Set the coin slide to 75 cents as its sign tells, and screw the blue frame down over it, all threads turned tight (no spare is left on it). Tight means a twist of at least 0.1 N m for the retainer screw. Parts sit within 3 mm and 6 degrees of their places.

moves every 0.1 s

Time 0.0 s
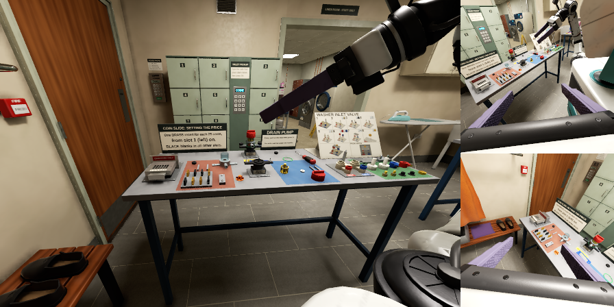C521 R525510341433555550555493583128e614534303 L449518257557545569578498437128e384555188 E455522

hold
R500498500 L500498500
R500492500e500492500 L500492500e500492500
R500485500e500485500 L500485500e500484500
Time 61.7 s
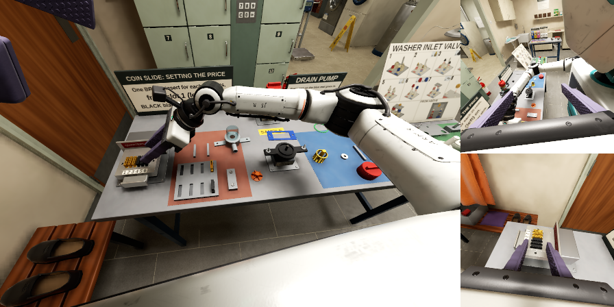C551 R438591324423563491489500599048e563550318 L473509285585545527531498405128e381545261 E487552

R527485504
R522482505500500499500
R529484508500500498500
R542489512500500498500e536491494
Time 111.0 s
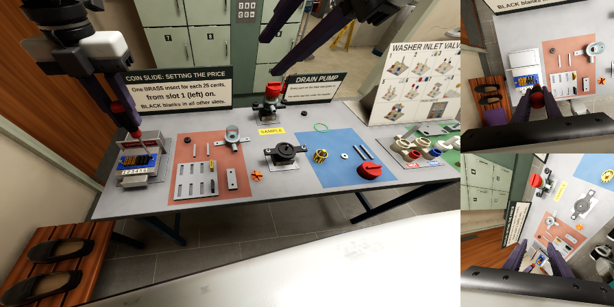C551 R518529331457580542533557425054e611514296 L439563325499600500600501501028e393502266 E487552

L500504499499561499500e496510502
L500504499499560499500e496508501
L500504499500560499500
L499504498500561500500
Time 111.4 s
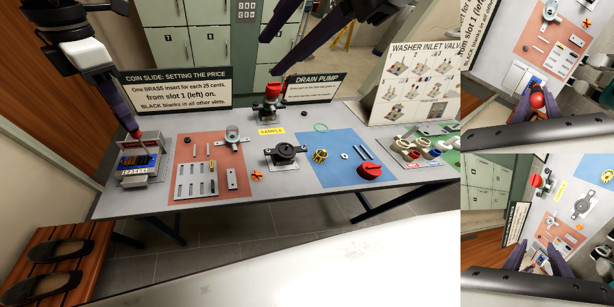C551 R518529331457580542533557425054e611514296 L439564324500600500563501422028e392506266 E487552

L499504499499561500500
L499504499499560500500
L498504499499560499500e497508501
L498504500499561499500e497507500
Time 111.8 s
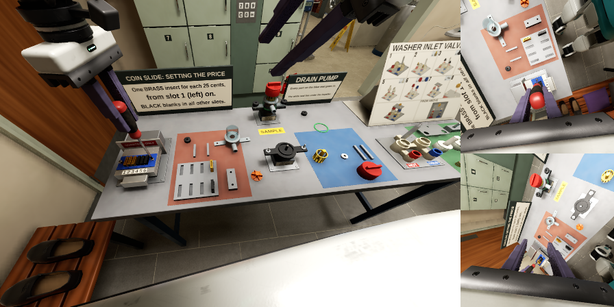C551 R518529331457580542533557425054e611514296 L439563324500600500479500402028e391509267 E487552

L498504500499560500500
L498504500499560500500
L498504501500561500500
L498504501500557500500
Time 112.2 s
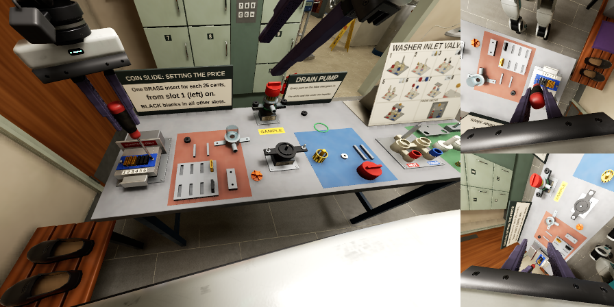C551 R518529331457580542533557425054e611514296 L438563324500600500411500454028e390513268 E487552

L498500501500535500500
L499496501500509500500
L500496500500478500500e501492498
L501497499500454501500
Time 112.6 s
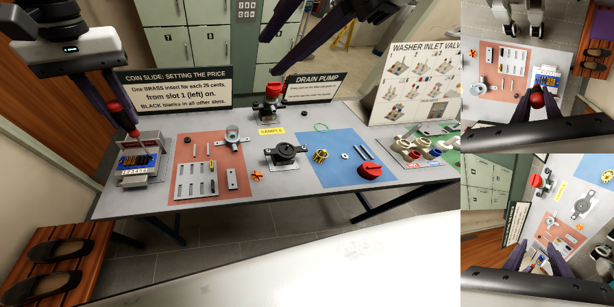C551 R518529330457580542533557425054e611514296 L438563324500600500413500451028e391513268 E487552

L501499499500443500500
L501500500500441500500
L501500500501440500500e501491497
L502499500501440500500
